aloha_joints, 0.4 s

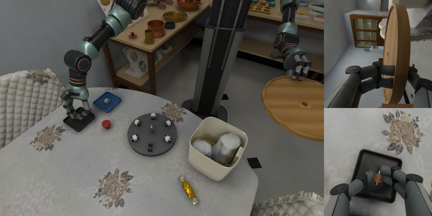R joints 21 30 47 30 -49 68, 556 -557 35, 38 -15 -91, -2 -99 15, 13, tips 0 -16 145, 12 12 145, -12 17 147. L joints -53 3 116 12 26 -9, 331 260 217, 100 5 -4, -4 -1 -100, 8, tips 0 45 146, 12 20 117, -12 20 117. Torso joints 835. Base. Camera 920 -81 611, -64 -18 -75, -25 97 -1
[-0.933, 0.048, 2.018, 0.211, 0.457, -0.153, 0.06, 0.000, 0.045, 0.146, 0.012, 0.020, 0.117, -0.012, 0.020, 0.117, 0.365, 0.532, 0.816, 0.518, -0.850, 1.192, 0.11, 0.000, -0.016, 0.145, 0.012, 0.012, 0.145, -0.012, 0.017, 0.147, 0.835, 0.000, 0.000, 0.000]

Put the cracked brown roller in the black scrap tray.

[-0.930, 0.047, 2.012, 0.204, 0.472, -0.148, 0.00, 0.000, 0.027, 0.145, 0.012, 0.025, 0.111, -0.012, 0.025, 0.111, 0.380, 0.522, 0.776, 0.512, -0.824, 1.177, 0.00, 0.000, -0.012, 0.144, 0.012, 0.012, 0.145, -0.012, 0.011, 0.145, 0.835, 0.000, 0.000, 0.001]
